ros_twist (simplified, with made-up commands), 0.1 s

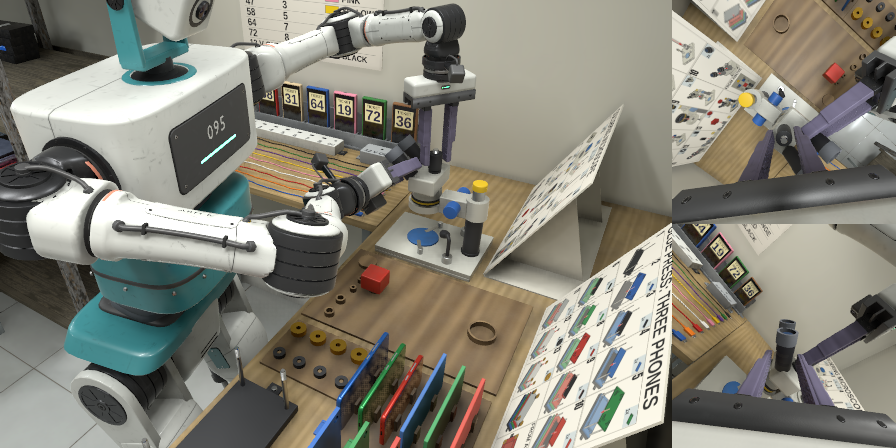R 357 346 996, 35 93 -14, 67 -15 73, 44. L 412 372 1025, 4 0 -100, -80 -60 -3, 36. Base. Camera 551 -603 1503, -29 78 -55, 94 33 -2

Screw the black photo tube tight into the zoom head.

right_twist: {linear: {x: 0.003, y: 0.003, z: -0.001}, angular: {x: 0.00, y: 0.00, z: 0.00}}
right_gripper: {position: 0.017}
left_twist: {linear: {x: 0.000, y: 0.000, z: 0.000}, angular: {x: 0.00, y: 0.00, z: 0.03}}
left_gripper: {position: 0.014}
cmd_vel: {linear: {x: 0.000, y: 0.000}, angular: {z: 0.00}}
